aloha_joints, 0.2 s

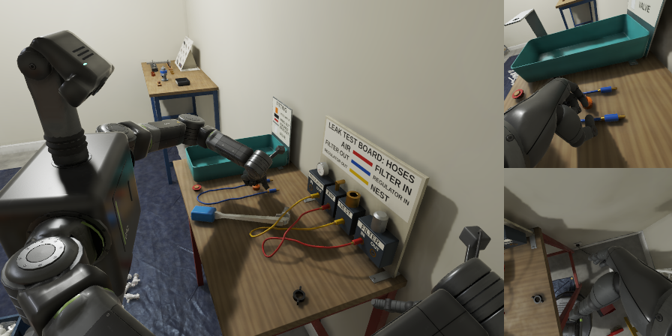R joints 90 50 -73 66 96 -87 56, 571 -305 1053, -30 62 -72, 74 -32 -59, 96, tips 15 -12 123, 21 106 124, 4 106 125, -13 107 122, -28 104 102. L joints 70 54 -83 103 43 -112 165, 474 393 889, 36 15 -92, 38 -92 0, 8, tips 17 -31 106, 18 -63 108, 7 -44 74, -10 -40 66, -22 -39 59. Torso joints 305. Base. Camera 258 -570 1549, 15 85 -51, 98 -18 0
[1.219, 0.941, -1.447, 1.798, 0.754, -1.949, 2.887, 0.08, 0.017, -0.031, 0.106, 0.018, -0.063, 0.108, 0.007, -0.044, 0.074, -0.010, -0.040, 0.066, -0.022, -0.039, 0.059, 1.568, 0.867, -1.273, 1.149, 1.676, -1.516, 0.976, 1.00, 0.015, -0.012, 0.123, 0.021, 0.106, 0.124, 0.004, 0.106, 0.125, -0.013, 0.107, 0.122, -0.028, 0.104, 0.102, 0.305, 0.000, 0.000, 0.000]

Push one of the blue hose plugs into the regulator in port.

[1.218, 0.936, -1.448, 1.785, 0.753, -1.942, 2.883, 0.08, 0.017, -0.031, 0.106, 0.018, -0.064, 0.108, 0.006, -0.044, 0.075, -0.010, -0.041, 0.065, -0.021, -0.039, 0.059, 1.569, 0.867, -1.273, 1.149, 1.676, -1.516, 0.976, 1.00, 0.015, -0.012, 0.123, 0.021, 0.106, 0.124, 0.004, 0.106, 0.125, -0.013, 0.107, 0.122, -0.028, 0.104, 0.102, 0.305, 0.000, 0.000, 0.000]
